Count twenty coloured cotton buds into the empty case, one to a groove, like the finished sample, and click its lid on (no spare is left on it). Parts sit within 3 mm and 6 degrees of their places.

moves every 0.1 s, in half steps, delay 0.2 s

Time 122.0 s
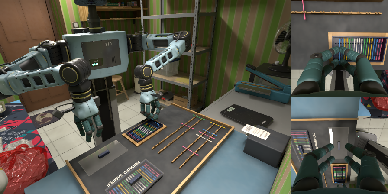C525 R448588365500600500431500573026t519479631i519521631m481521631r481479631e374544381 L503609420515597484428500430000t519506631i519493631m481491631r481508631e546530478

Lt500503499i500499499m500501499r500499499
Lt500506500i500495500m500498500r500503500
Lt500507501i500493501m500497500r500504500
L499492502t500505501m500497500r500504500
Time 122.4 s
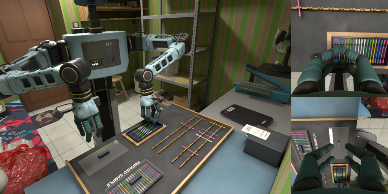C525 R448588365500600500431500573026t519479631i519521631m481521631r481479631e374544381 L503612419515598484429500430000t519508630i519492630m481491631r481509631e546532478

L499482502i500497500
L506472501498500499500i500499500
L520464502496500495500
L545464498491500491500t500499500i500501500
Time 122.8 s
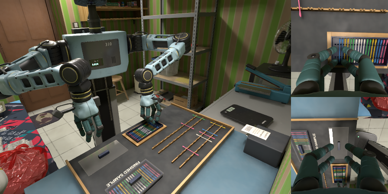C525 R448588365500600500431500573026t519479631i519521631m481521631r481479631e374544381 L503611419515598484429500430010t519513631i519487631m481488631r481513631e546531479

L574470495488500489500
L595480494487500486500
L607490493485500485500e521488557
L608498491484502484500e517498555
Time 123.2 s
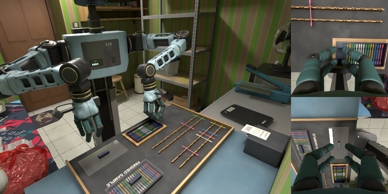C525 R448588365500600500431500573026t519479631i519521631m481521631r481479631e374544381 L509606419519596480429500430009t519513631i519487631m481487631r481513631e548528483

L608508491484502484500e515504552
L601518492484502484500e511512543
L590526495485500485500
L567530499487500486500
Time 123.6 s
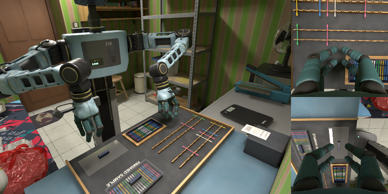C525 R448588365500600500431500573026t519479631i519521631m481521631r481479631e374544382 L530606416528592471428500431009t519513631i519488631m481487631r481513631e552528495

L541530500490500490500
L519522499
L504512500
hold
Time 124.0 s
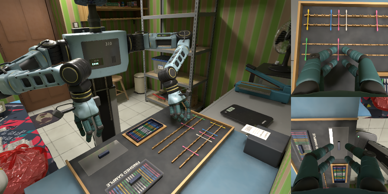C525 R448588365500600500431500573026t519479631i519521631m481521631r481479631e374544382 L541610416534587465428500431009t519513631i519488631m481487631r481513631e552531498

hold
hold
L500510500
L502522501498502499500
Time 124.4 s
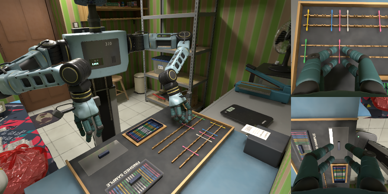C525 R448588365500600500431500573026t519479631i519521631m481521631r481479631e374544382 L541612416534587464428500431009t519513631i519488631m481487631r481513631e552531498

L502524501
L501516503t500495500i500504500m500505500r500496500
hold
Lt500495500i500504500r500496500
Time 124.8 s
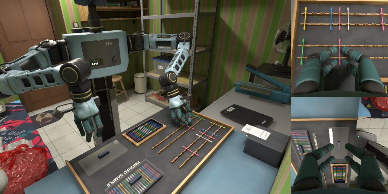C525 R448588365500600500431500573026t519479631i519521631m481521631r481479631e374544382 L542615415534586463427500431007t519512631i519488631m481488631r481513631e552532497

L497502501t500495500i500504500m500505500r500496500
L497500501i500504500m500506500r500501500
L497492501t500499500i500502500m500504500r500499500
L497482501t500497498i500504498m500506497r500495498
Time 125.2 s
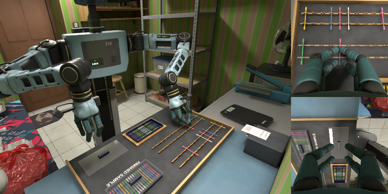C525 R448588365500600500431500573026t519479631i519521631m481521631r481479631e374544382 L542615416535586463427500431000t519506632i519492631m481491632r481510631e552532497

L492468502503498504500
L479458504508500507500t500496498i500506497m500506497r500492497
L452452508512500511500t500498499i500504498m500504498r500495498
L428452510517500514500r500495498
